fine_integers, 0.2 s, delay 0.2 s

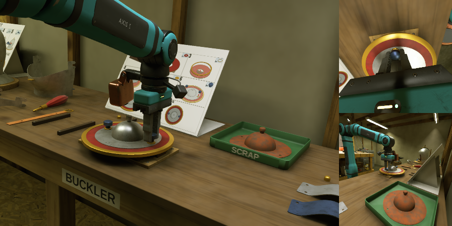R 510 219 57, 0 0 -100, -92 -39 0, 23. Camera 58 -403 342, 61 74 -28, 79 -61 7
51046,21903,5651,-26150,17373,-25,2331

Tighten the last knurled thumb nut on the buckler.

51007,21830,5627,-13402,28411,74,30
